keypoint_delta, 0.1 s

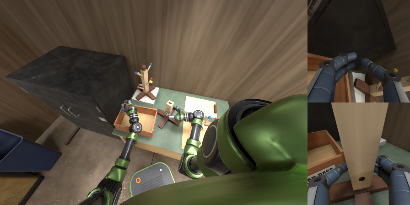R 131 743 471, -65 32 68, 71 -5 70, 39, tips 0 -27 145, 12 29 146, -12 29 146. L -233 663 483, -62 23 75, 41 -72 56, 10, tips 0 14 145, 12 -13 147, -12 -13 147. Camera 882, 0 80 60, 100 0 0

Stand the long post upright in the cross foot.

R500507499511499511490500490t500531487i500470489m500470489 L500500500502497503498503497t500500500i500500499m500500499
